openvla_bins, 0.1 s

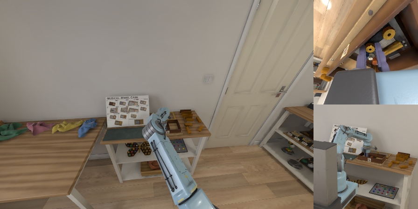R 57 230 961, 0 85 52, -87 -25 42, 19. Base. Camera 1536, 0 -85 -52

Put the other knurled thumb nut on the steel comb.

128 128 128 128 128 128 36 128 128 128
